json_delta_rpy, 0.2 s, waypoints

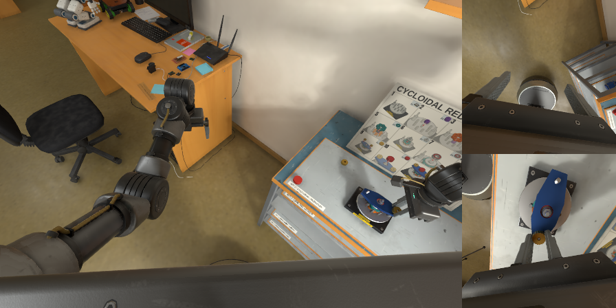R 317 -555 102, 0 0 -100, 95 -31 0, 24. L 621 121 148, 0 0 -100, 0 -100 0, 110. Base. Camera 121 -4 768, 55 -3 -83, -5 -100 0

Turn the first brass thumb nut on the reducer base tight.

{"right": {"position": {"x": 0.2, "y": 0.7, "z": -0.2}, "rotation": {"roll": 0.5, "pitch": 0.1, "yaw": -31.0}, "grip": 0.00}, "left": {"position": {"x": 0.2, "y": 0.4, "z": -0.2}}}
